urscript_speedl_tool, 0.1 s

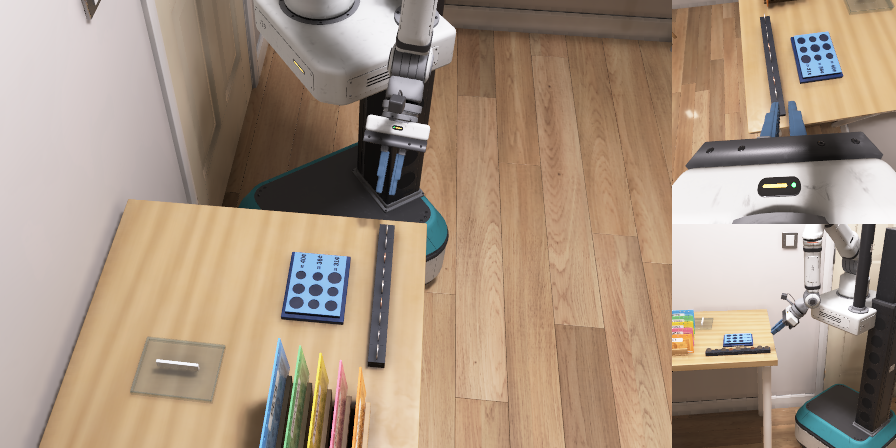R 93 1021 898, -18 70 -69, -98 -6 20, 12. Base. Camera 1123, 0 78 62, 100 0 0

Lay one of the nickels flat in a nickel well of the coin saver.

speedl(in_tool([-0.047, 0.000, 0.060, 0.21, -0.06, 0.01]), a=5)
rq_move(227)
set_base([0.000, 0.000, 0.00])
